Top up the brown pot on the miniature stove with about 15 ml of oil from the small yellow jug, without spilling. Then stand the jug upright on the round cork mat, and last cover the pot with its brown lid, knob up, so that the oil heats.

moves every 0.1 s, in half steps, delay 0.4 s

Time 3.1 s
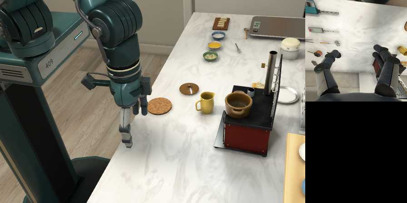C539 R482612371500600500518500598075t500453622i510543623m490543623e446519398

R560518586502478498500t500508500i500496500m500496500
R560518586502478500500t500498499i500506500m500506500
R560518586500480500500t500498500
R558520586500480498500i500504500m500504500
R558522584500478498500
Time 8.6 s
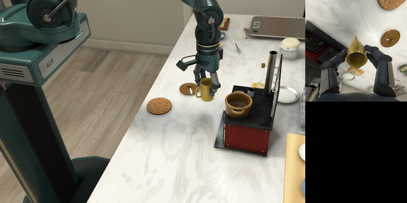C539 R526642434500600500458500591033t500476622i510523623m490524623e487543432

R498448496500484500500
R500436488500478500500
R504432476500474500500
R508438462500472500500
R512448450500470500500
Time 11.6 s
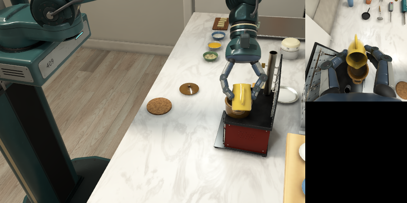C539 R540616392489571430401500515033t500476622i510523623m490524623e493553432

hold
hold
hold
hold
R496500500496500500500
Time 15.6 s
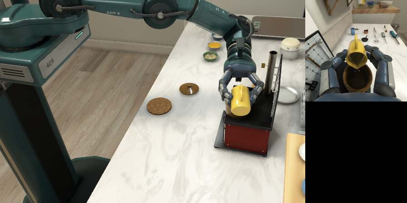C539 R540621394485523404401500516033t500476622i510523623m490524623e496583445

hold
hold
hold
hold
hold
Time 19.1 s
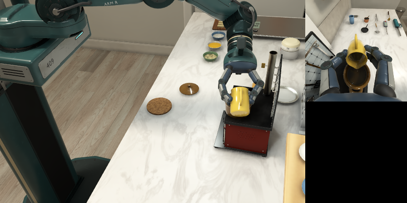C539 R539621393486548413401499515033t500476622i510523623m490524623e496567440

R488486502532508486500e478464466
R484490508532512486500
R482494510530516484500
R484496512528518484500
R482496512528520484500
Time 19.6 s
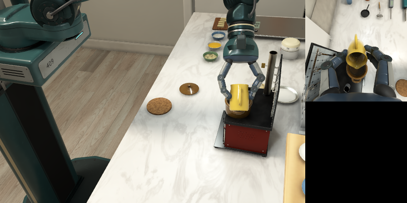C539 R539617393490575435402503518033t500476622i510523623m490524623e492551432

R482496512530520486500
R482494512530520488500
R482494510530520488500
R480496512530520488500
R478498514528520490500
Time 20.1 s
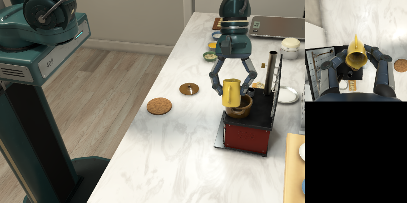C539 R535616397494591460407509536033t500476622i510523623m490524623e485542424

R476500516528522492500
R470508526524524494500
R460518536518524496500
R448528550512524498500
R438534560506526498500
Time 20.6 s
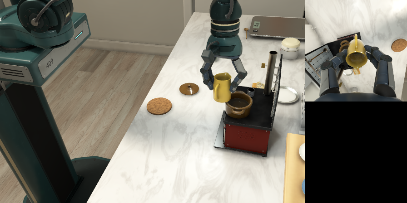C539 R530615401498599487417506555033t500476622i510523623m490524623e479536418

R432540566504528500500
R430542570502528500500
R432542570500528500500
R432542570500528500500
R430544570502528502500
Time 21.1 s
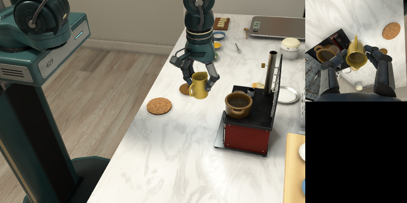C539 R517623414500600500433501574033t500476622i510523623m490524623e473529418

R432544566502526502500
R442542556500524500500
R454542544500522500500
R470546528502518500500
R484548512502514500500
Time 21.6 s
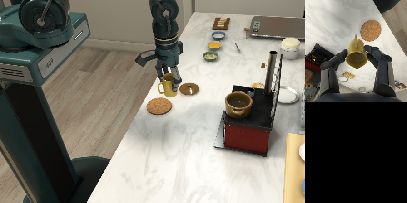C539 R498636434500600500455500589033t500476622i510523623m490524623e472527429

R494542502500510500500
R498534500500506500500
R498524500
R498512498
R498504498
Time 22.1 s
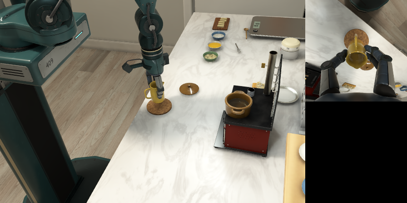C539 R489649442500600500471500596033t500476622i510523623m490524623e478534439

hold
hold
hold
hold
hold
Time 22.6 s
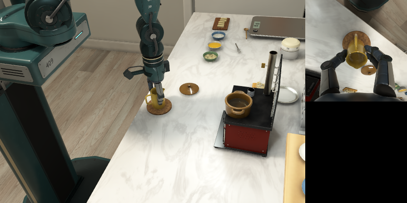C539 R489654442500600500473500596033t500476622i510523623m490524623e482540440

R500500498
hold
R498498500e494500496
R498498500e494502496
Re498502496
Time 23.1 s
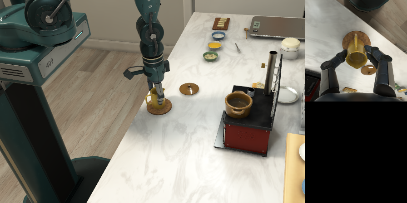C539 R489654442500600500473500596033t500476622i510523623m490524623e482540440

hold
hold
Rt500507499i500494499m500494499
Rt500501500i500499500m500499500
Rt500499500i500502500m500502500
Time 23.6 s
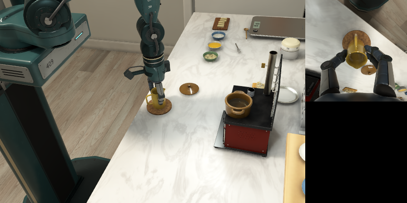C539 R490654442500600500473500596033t500476622i510523623m490524623e481540440

Rt500498500i500503500m500503500
Rt500497500i500504500m500504500
Rt500492500i500507500m500508500
Rt500492500i500507500
hold
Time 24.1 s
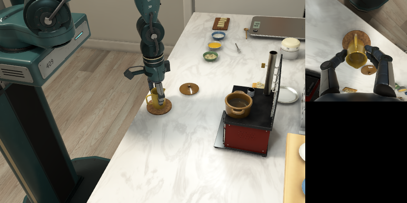C539 R490654442500600500473500596036t500474622i510525623m490525623e481540440

Ri500503500
hold
hold
hold
R498488500
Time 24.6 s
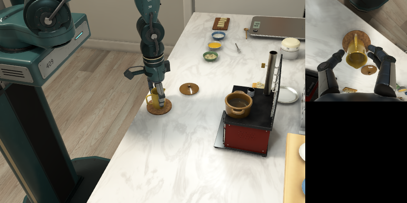C539 R490654442500600500473500596052t500466622i510532623m490533623e481540440

R498474500
R498454500
R500438500500502500500t500504500i500496500m500496500e476448500
R504442504500506500500t500512500i500488500m500488500
R514458512500510500500t500512500i500488500m500488500
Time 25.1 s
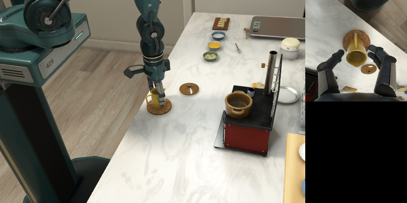C539 R490652442500600500473500596053t500466622i510533623m490533623e480539440

R526480518500516500500t500502500i500499500m500499500
R536498526500524500500t500506498i500495499m500495499
R546508536500530500500t500502500i500498500m500498500
R554512540500534500500t500508498i500494499m500494499
R556512542500536500500t500511497i500491498m500491498
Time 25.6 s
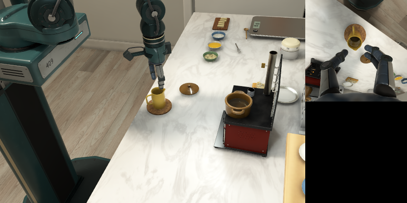C539 R492639444500600500478500598034t500476622i510524623m490524623e474528439

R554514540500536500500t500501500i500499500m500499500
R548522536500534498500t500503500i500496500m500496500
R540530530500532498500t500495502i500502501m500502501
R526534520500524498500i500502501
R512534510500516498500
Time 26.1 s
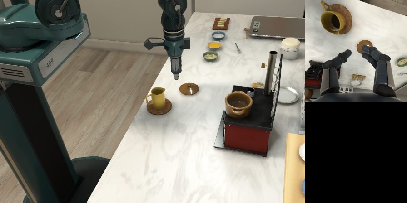C539 R508642456499600500513500599018t500484620i510517622m490517622e482535448

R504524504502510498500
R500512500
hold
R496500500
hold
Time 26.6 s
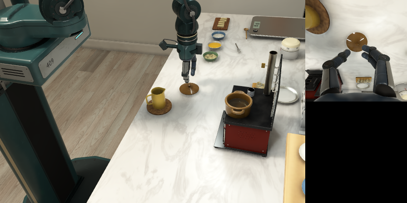C539 R515651462500600500533500594025t500480622i510519623m490519623e488543453

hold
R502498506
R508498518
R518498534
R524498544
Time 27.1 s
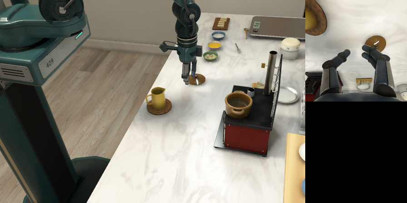C539 R515652462500600500533500594025t500480622i510520623m490519623e488544453

R522498542
R518498532
R510498520
R504498510
hold
